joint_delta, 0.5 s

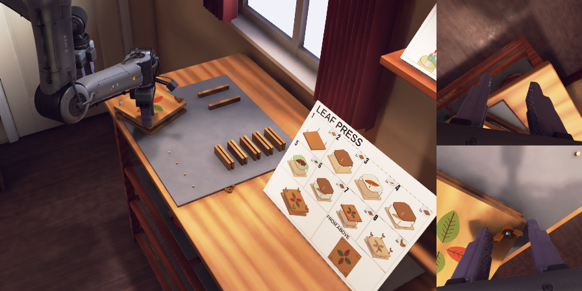R joints -12 14 -34 101 -30 -81 -88, 251 -84 68, 0 0 -100, -44 -90 0, 46. L joints -37 28 -42 122 28 -76 -20, 117 151 109, 0 0 -100, 65 76 0, 46. Torso joints 765. Base. Camera -77 -1310 1024, 32 69 -65, 91 -42 1

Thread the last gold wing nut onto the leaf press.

R444463592570528446552496 B500500500
